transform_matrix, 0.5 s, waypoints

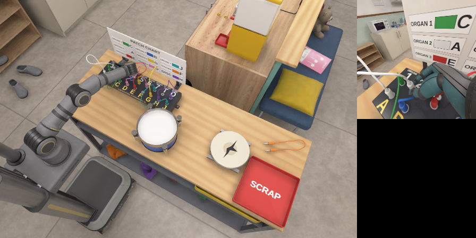R 638 48 92, -34 68 -65, 94 27 -21, 3, tips 9 28 105, 15 48 106, 6 38 52. Base. Camera 13 -741 1259, 39 22 -89, 49 -87 0
matrix: -0.035 0.941 -0.336 0.638 0.685 0.267 0.678 0.048 0.728 -0.207 -0.654 0.092; gripper: 0.003; thumb: 0.009 0.028 0.105; index: 0.015 0.048 0.106; middle: 0.006 0.038 0.052
base: 0.000 0.000 0.000

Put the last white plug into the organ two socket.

matrix: -0.030 0.940 -0.339 0.638 0.685 0.267 0.678 0.049 0.728 -0.212 -0.652 0.087; gripper: 0.001; thumb: 0.015 0.050 0.096; index: 0.018 0.026 0.096; middle: 0.006 0.038 0.053
